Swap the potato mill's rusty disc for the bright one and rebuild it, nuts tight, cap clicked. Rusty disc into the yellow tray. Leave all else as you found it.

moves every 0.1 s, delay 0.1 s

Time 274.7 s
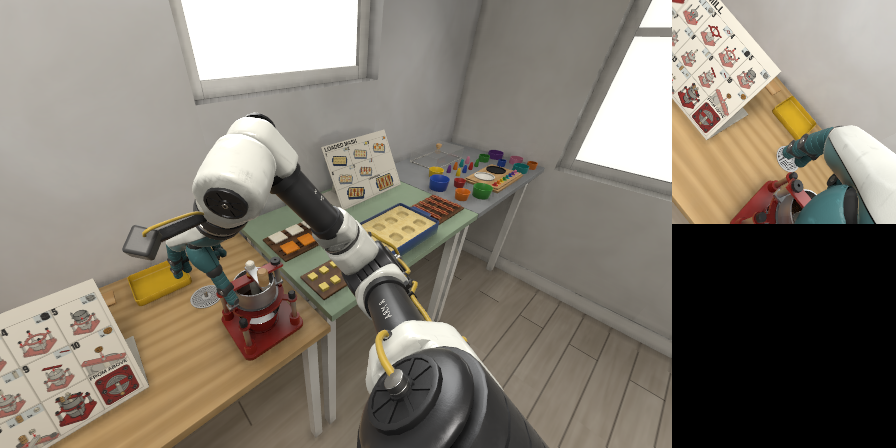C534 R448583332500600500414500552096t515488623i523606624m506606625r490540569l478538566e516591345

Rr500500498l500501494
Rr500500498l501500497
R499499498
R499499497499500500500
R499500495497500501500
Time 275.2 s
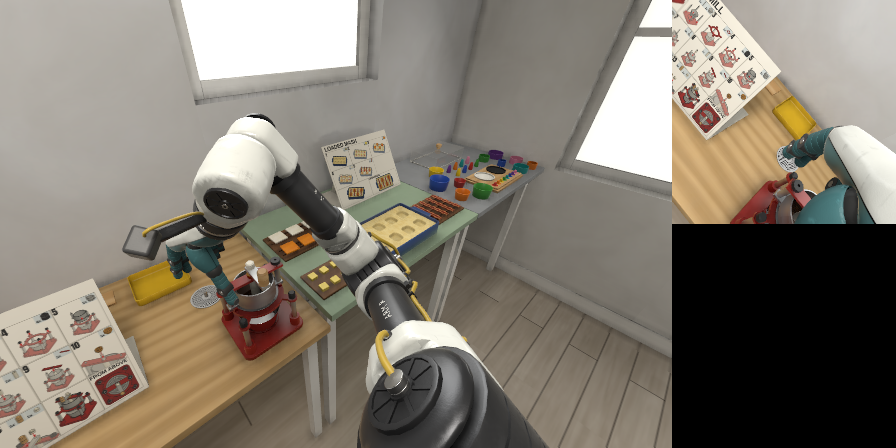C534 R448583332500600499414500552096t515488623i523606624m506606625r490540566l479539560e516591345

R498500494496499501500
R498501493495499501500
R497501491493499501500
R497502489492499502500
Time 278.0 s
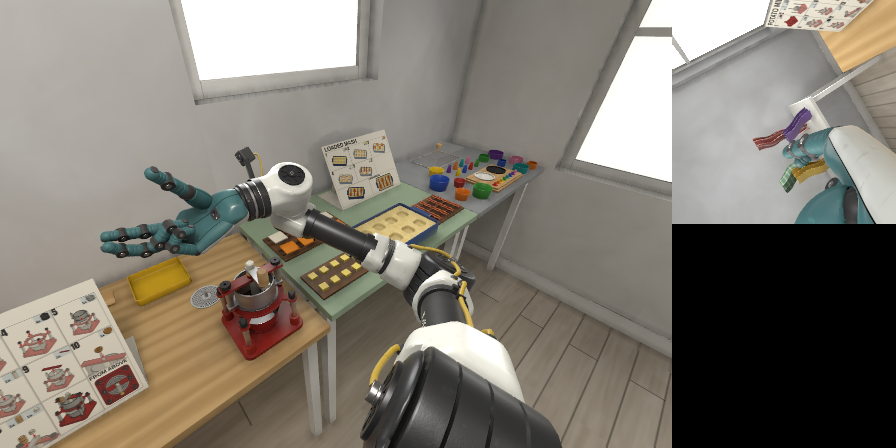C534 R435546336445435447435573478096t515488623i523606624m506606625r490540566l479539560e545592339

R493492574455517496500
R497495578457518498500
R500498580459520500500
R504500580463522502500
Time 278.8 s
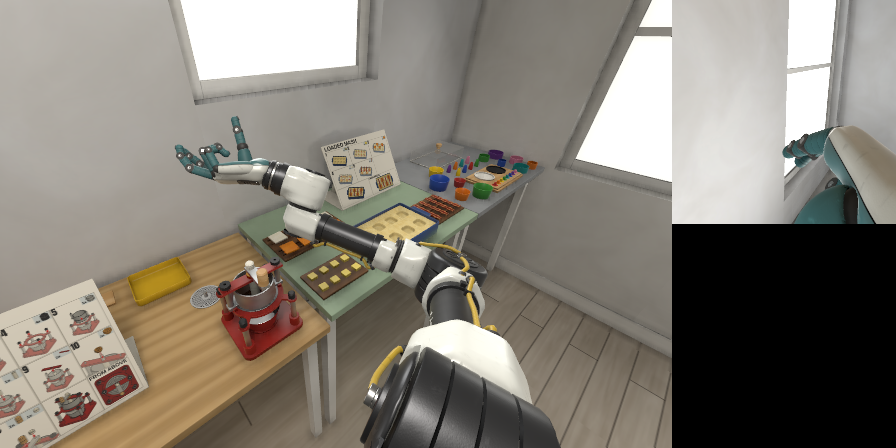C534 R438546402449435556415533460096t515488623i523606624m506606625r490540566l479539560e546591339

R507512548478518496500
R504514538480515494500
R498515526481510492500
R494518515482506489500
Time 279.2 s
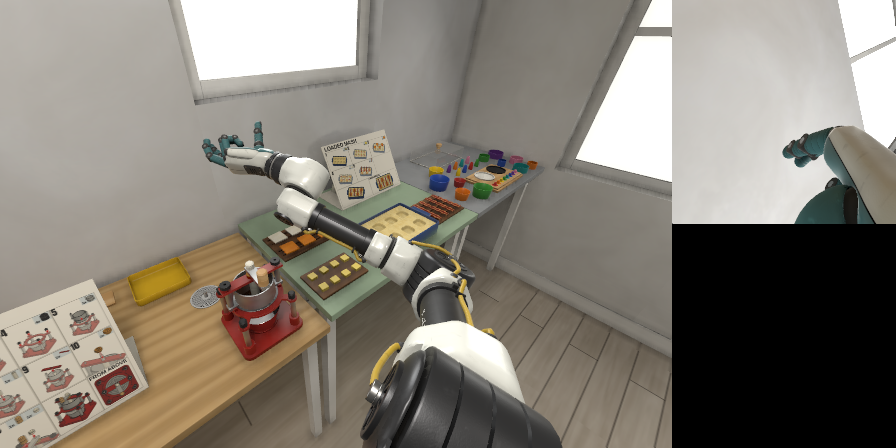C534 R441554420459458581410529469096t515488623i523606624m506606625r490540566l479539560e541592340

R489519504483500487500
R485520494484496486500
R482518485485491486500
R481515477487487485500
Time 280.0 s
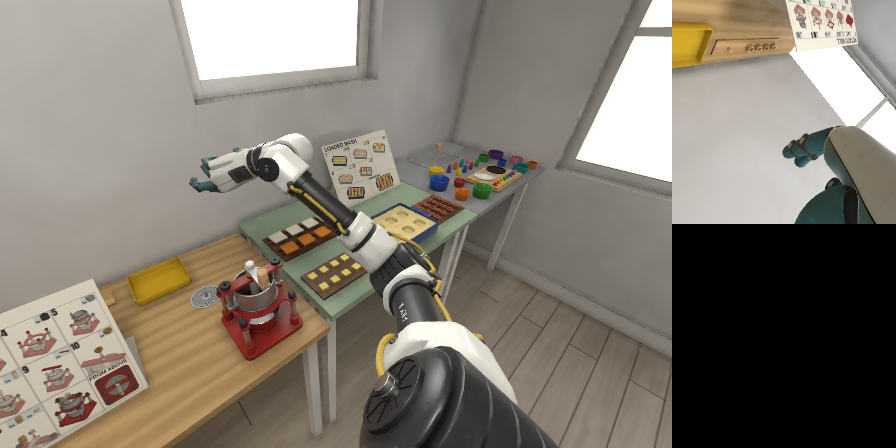C534 R428569408431508572438546436096t515488623i523606624m506606625r490540566l479539560e528591344

R503494480496484487500
R509491487496487487500
R516489496496491487500
R522489504494496487500
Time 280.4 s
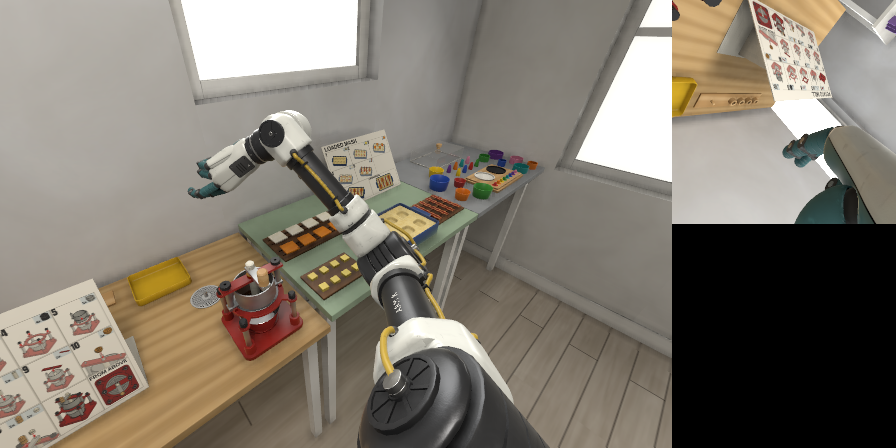C534 R431567402422524558460551424096t515488623i523606624m506606625r490540566l479539560e522586347

R528491513490503487500
R530494519484510487500
R528499521478517488500
R522505518474523490500
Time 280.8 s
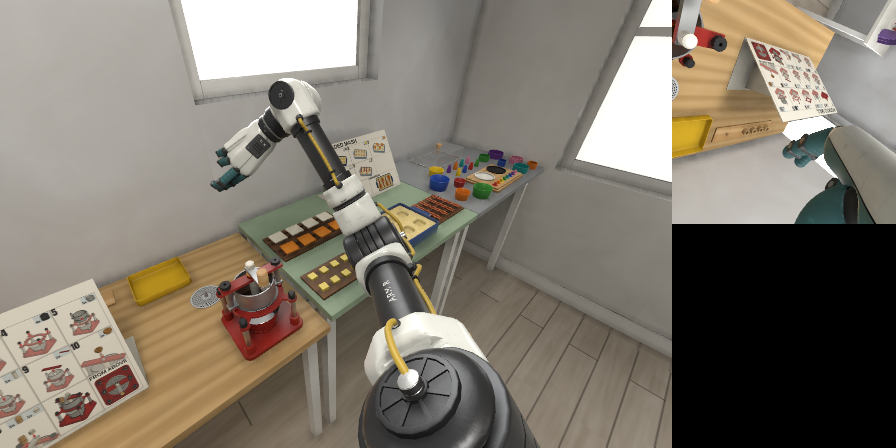C534 R443566409434548557460542419096t515488623i523606624m506606625r490540566l479539560e514578349

R513509513473525491500
R505510507474524493500
R498510502476522494500
R495510499478521495500
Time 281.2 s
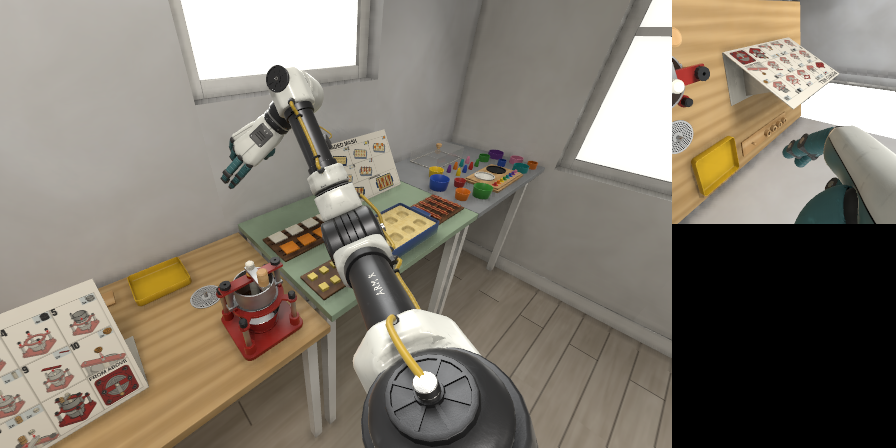C534 R447572413458575552437518424096t515488623i523606624m506606625r490540566l479539560e505574349

R492510496479520495500
R491509495481519495500
R490508493482517495500
R489506492484516496500
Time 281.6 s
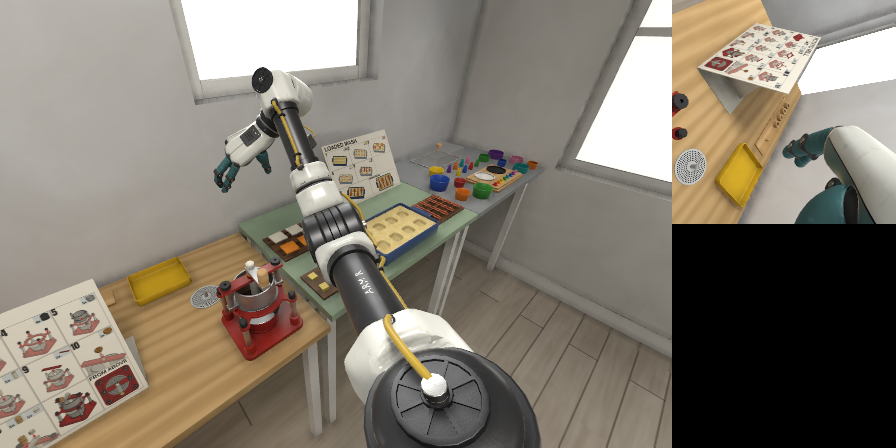C534 R444577412476590537420504440096t515488623i523606624m506606625r490540566l479539560e497572347

R488506491485515496500
R489505491486515496500
R489505491487513496500
R490503491489512496500
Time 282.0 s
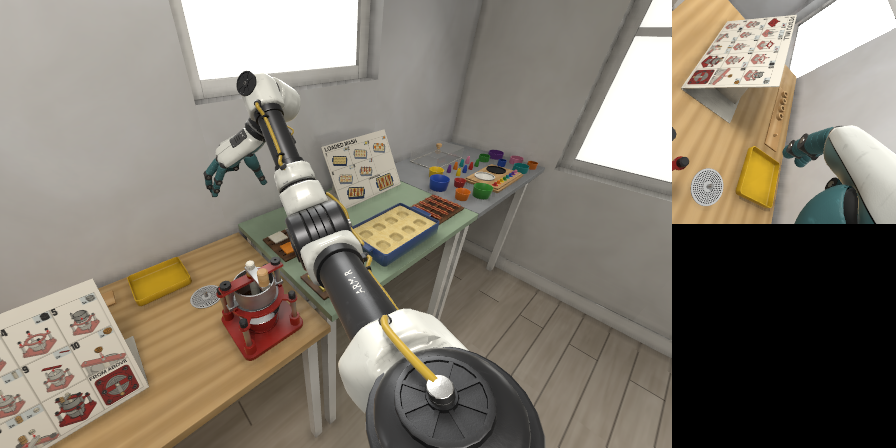C534 R440580408487597522410498457096t515488623i523606624m506606625r490540566l479539560e491570346

R490503491490511496500
R492502491491510496500
R492501491491509497500
R493501492493507497500
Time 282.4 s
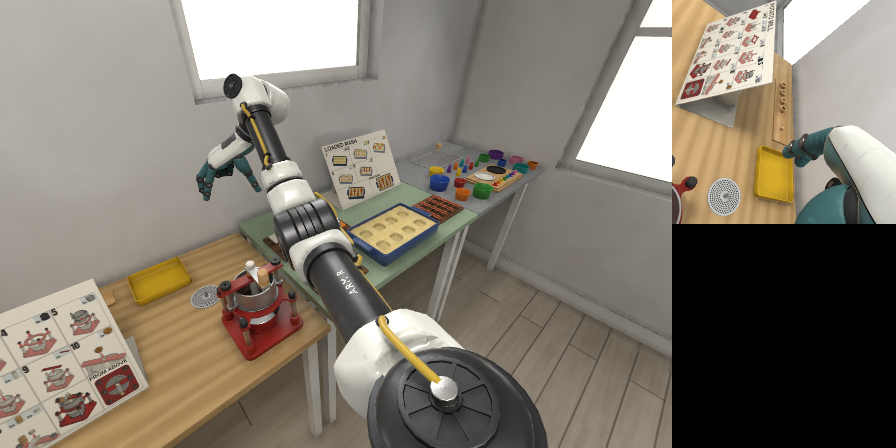C534 R436582405495599510404498471096t515488623i523606624m506606625r490540566l479539560e487569344

R494500493494507497500
R494500493495506497500
R496499494496505498500
R497500495497503499500
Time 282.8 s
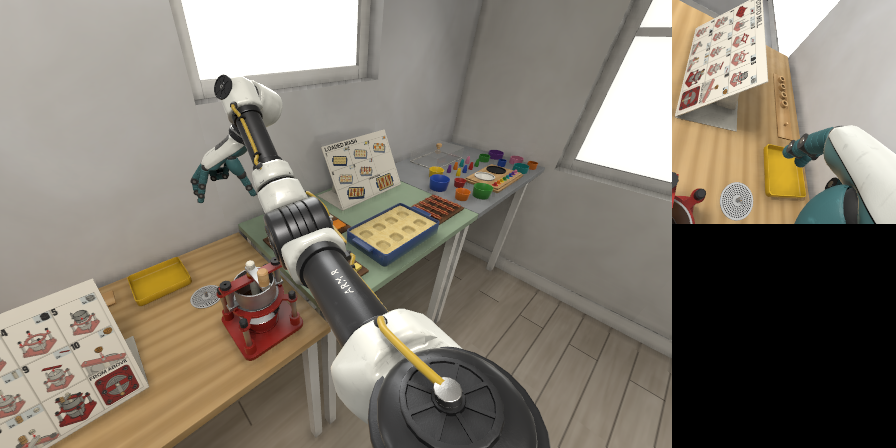C534 R434582403499600502402500479096t515488623i523606624m506606625r490540566l479539560e484567343

R498499496498502499500
R499499496
R500498496500501500500
hold
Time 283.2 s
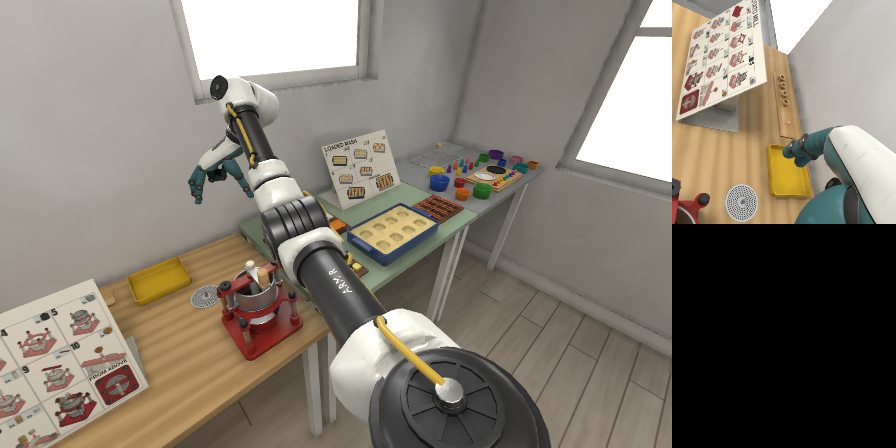C534 R433583402500600500402500481096t515488623i523606624m506606625r490540566l479539560e483567343

hold
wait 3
R501497497
R502496496
R502497496
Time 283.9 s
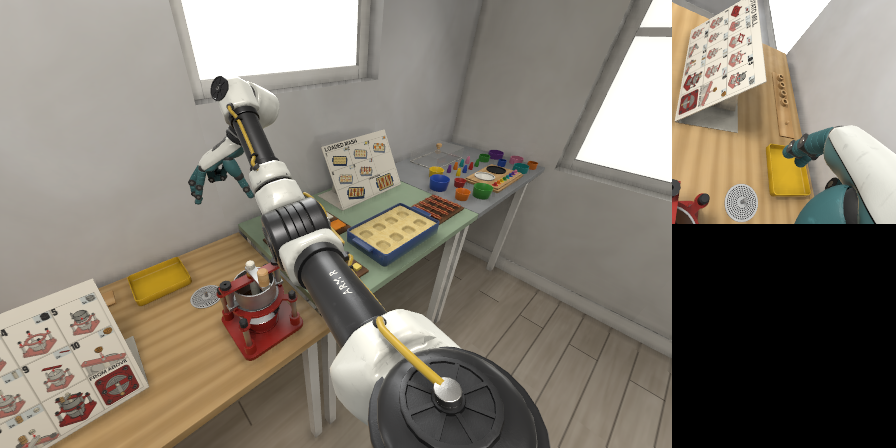C534 R433582402500600500402500482096t515488623i523606624m506606625r490540566l479539560e484568343

R501498496
hold
hold
R502499497t500501500i500499500m500499500
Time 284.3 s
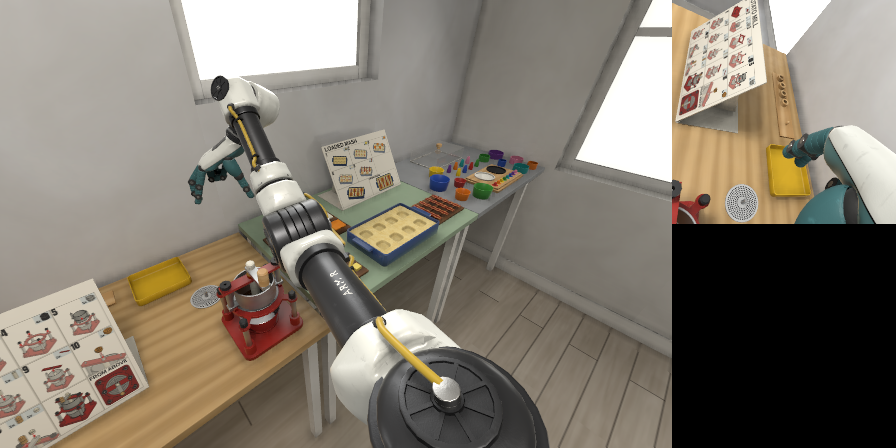C534 R433582402500600500402500482096t515488623i523606624m506606625r490540566l479539560e484568343

R507504493500498500500t500512501i500485501m500488500
R514511487500495500500
R525522480500491500500t500514501i501487500m500488500
R533529474500488500500t500511500i501488500m500488500
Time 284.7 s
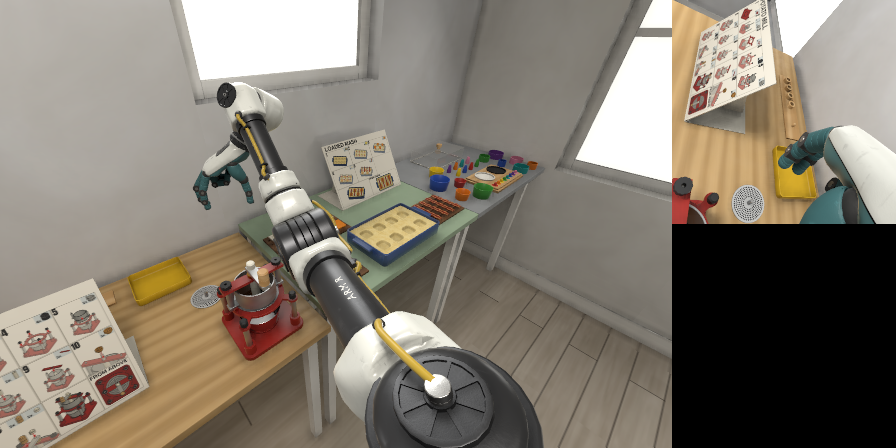C534 R438587398500600501403500475076t515501624i523590625m506594625r490540566l479539560e491577344

R539534469499486500500t500512500i500488500m500488500
R539535467499485500500t500512500i500488500m500488500
R539535467499486500500t500511500i500493500m500488500
R534533470499487500500t500510500i500495500m500490500
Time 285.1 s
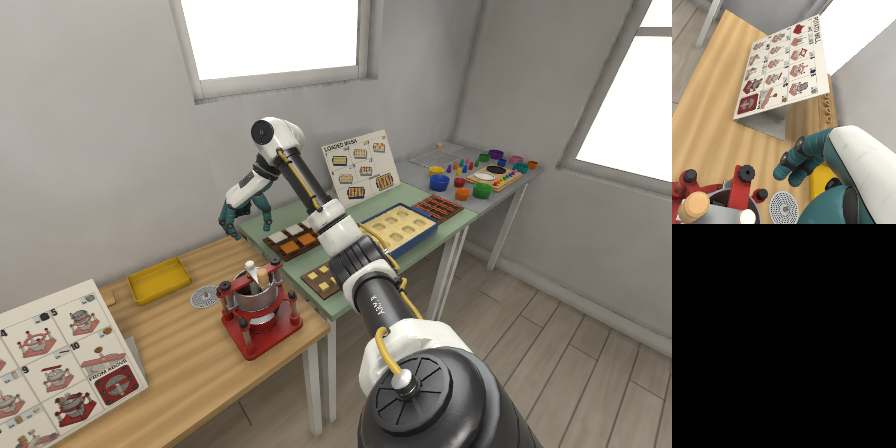C534 R453601386500600501410500457047t515515625i524576625m506578625r490540566l479539560e518590345

R524528478499490500500t500502500i500496500m500495500
R513521487t500503500m500497500
R504511495499498500500t500503499m500497499
R501504498t501517496i499492498m500491497r500500498l500500498
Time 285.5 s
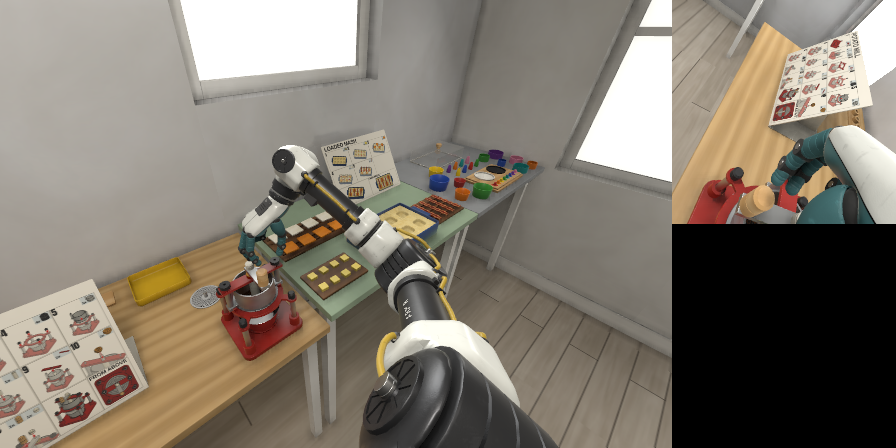C534 R459611380500600500414500449036t515521624i524572625m506572625r490540566l479539560e532590344

Rt500505499i500497499m500497499r499500500l500500499
Rt500497501i500502500m500503501r500500501l500500501
Rr500500501l500500501
Ri500503501
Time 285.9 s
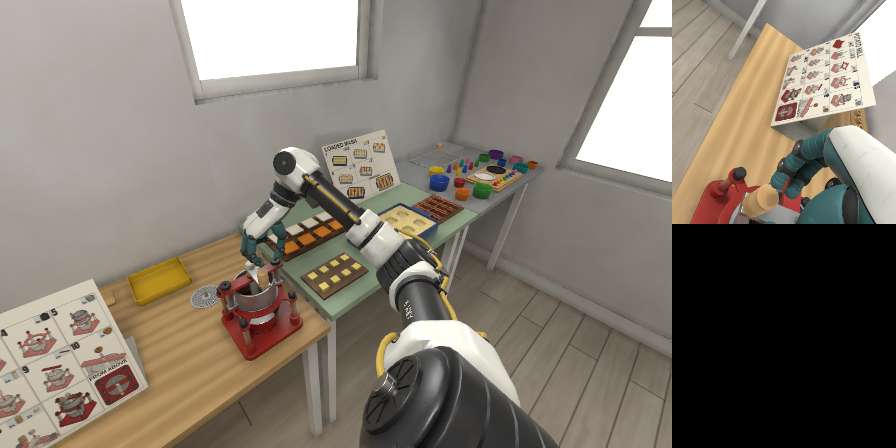C534 R460611380500600500414500449032t515524624i524571625m506571625r490540566l479539560e532590344

hold
R499498500
hold
hold
hold
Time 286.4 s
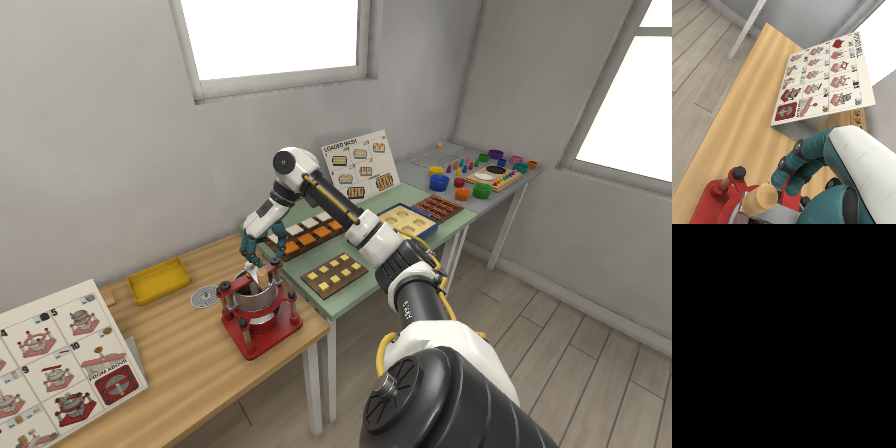C534 R460611381501600500414500449035t515522624i524572625m506572625r490540566l479539560e531590344

R501505499
R501511499
R502514499500500501500
R501513499
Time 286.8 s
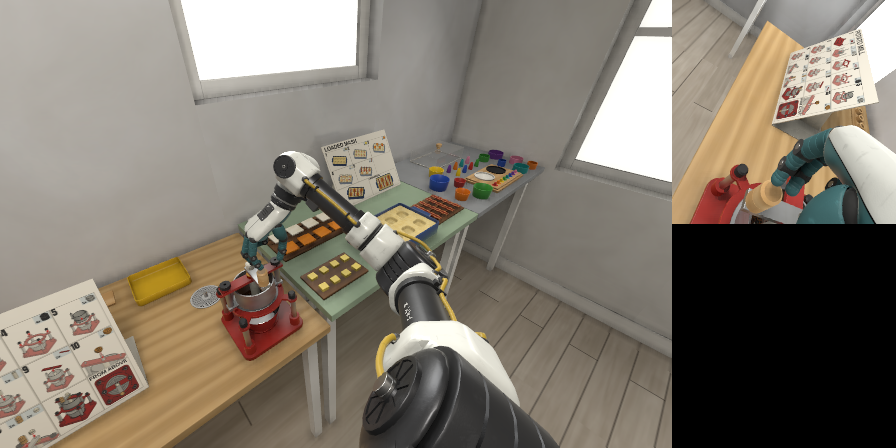C534 R460615381500600500414500449035t515522624i524572625m506572625r490540566l479539560e532591343

R501511499
R500507499
R499495499
R497483500500502500500
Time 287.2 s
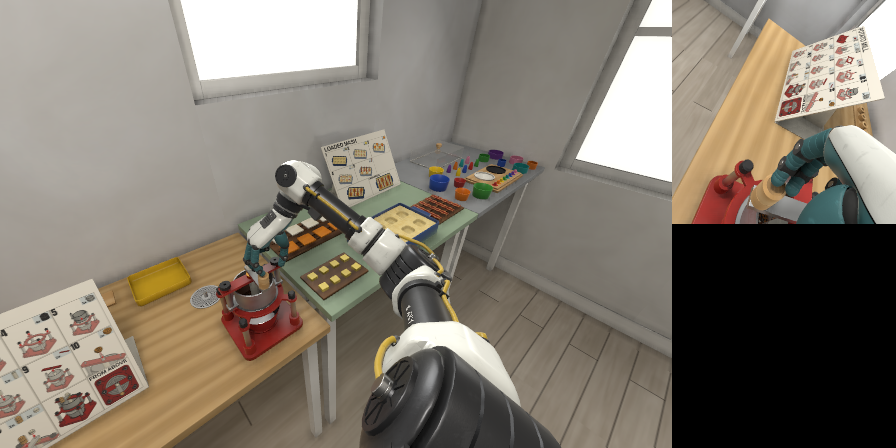C534 R460618381500600500414499449035t515522624i524572625m506572625r490540566l479539560e533592343

R488485506500512500500
R477495513500524500500
R469504517500532500500
R467508519501533500500
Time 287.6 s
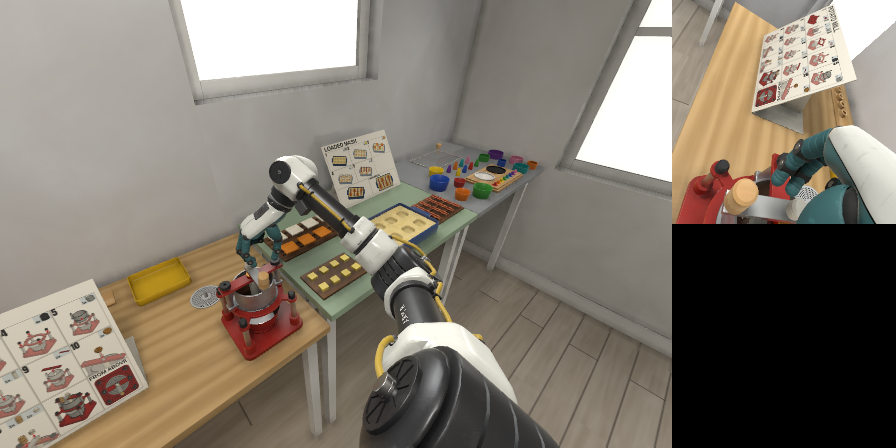C534 R452615386500600499404499474035t515522624i524572625m506572625r490540566l479539560e527595342

R470513517501529500500
R478516512501522500500
R488518506501513500500
R496517501t500506500i500495500m500495500
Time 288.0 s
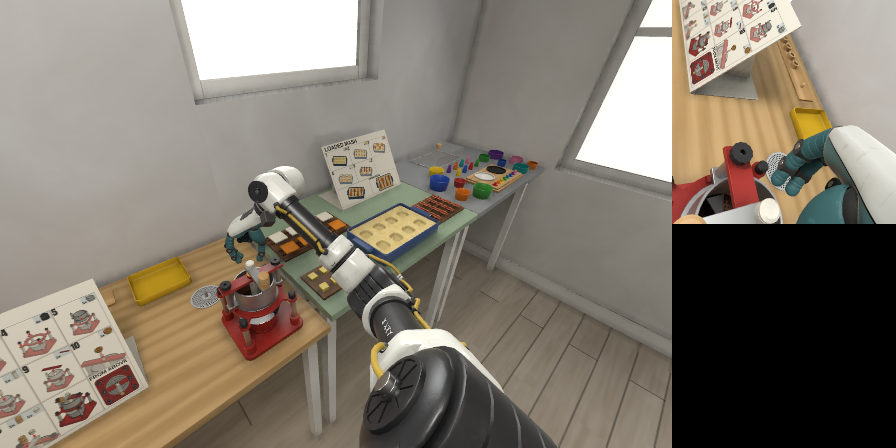C534 R444622392500600499400500505035t515522624i524572625m506572625r490540566l479539560e519602338

R500511499501501500500
R501504499500501500500i500495500m500495500
Rt500504500i500495500m500495500
R500498498t500504500i500495500m500495500
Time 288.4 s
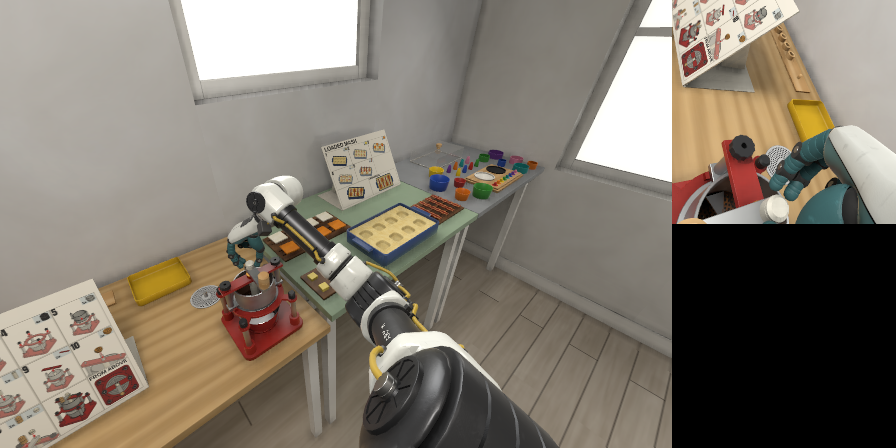C534 R443625392500600499400500507022t515528624i524566625m506566625r490540566l479539560e518604338

R500498498t500504500i500495500m501495500
Rt500504500i500495500m501495500
Rt500499500i500499500m500498500
Rt500507498i499497499m499498499r500500499l500500499
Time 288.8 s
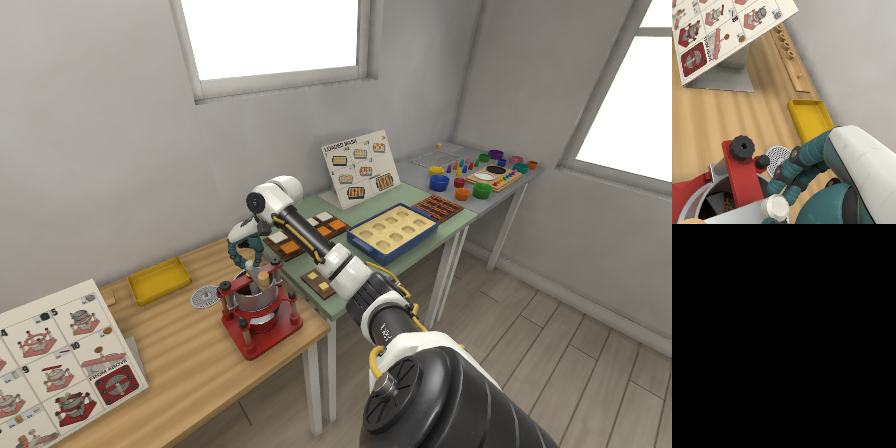C534 R443625392500600500400500507017t515530625i524562626m507561626r490540566l479539560e519604338

Rt501515495i499494498m499495497r500500497l500500497
Rt502520493i499491497m500493496l501500497
Rr500500497
Ri498490497m500492497r500500497l501501497
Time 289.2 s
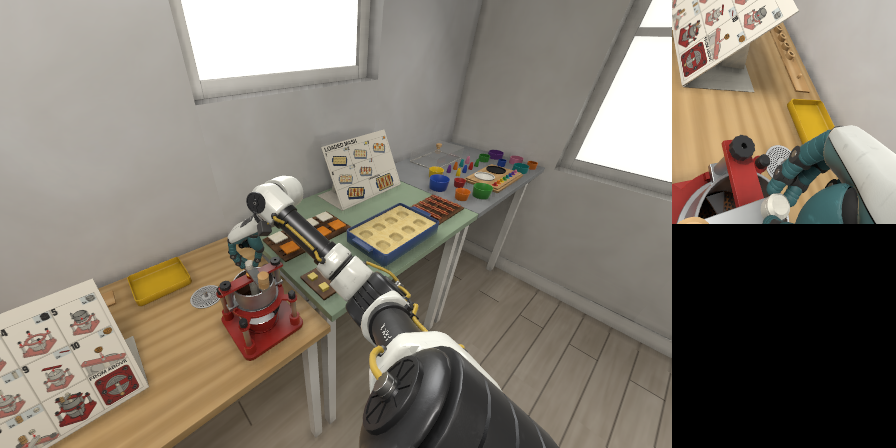C534 R443625392500600500400500507014t515533624i524561626m506561625r490540563l479539557e519604338

hold
Rt502517495r500500497l500500498
R500494498r500500497l500500498
R500484498
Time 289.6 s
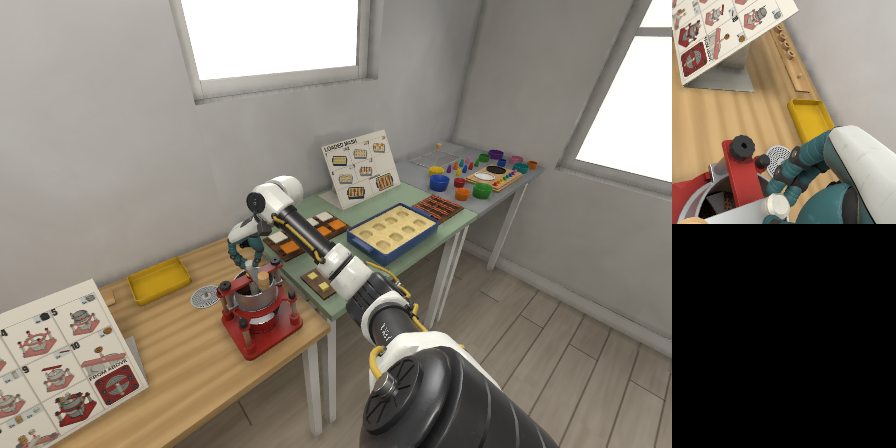C534 R443625392500600500400500507014t515532624i524561626m506561625r490540560l479540554e519604338

R496481491
R489489474r500501498l500501498
R480502456
R475509446
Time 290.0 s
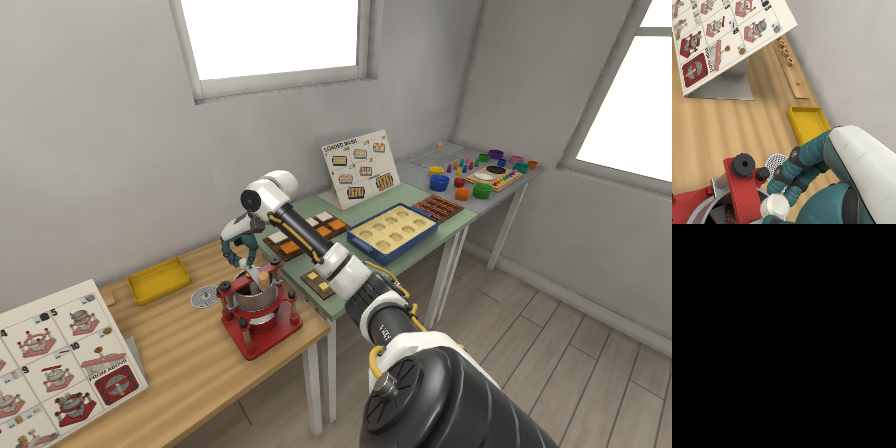C534 R439621383500600500400500507014t515532624i524561626m506561625r491541557l478541551e518606336

R473512442i498490496r499501499l500501499
R473514441
R473516442
R474520444r500502500
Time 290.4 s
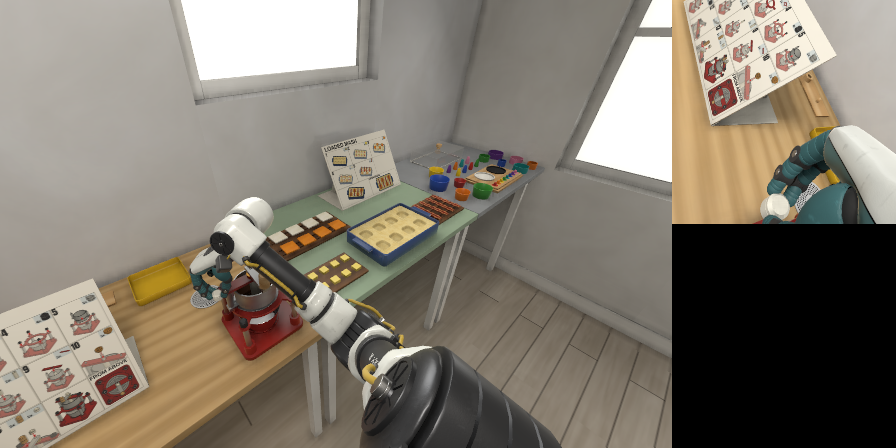C534 R429627361499600500400499507014t515532624i524561625m506561625r490542556l478542551e509620322

R476528448
R479538455
R484548465
R490556477
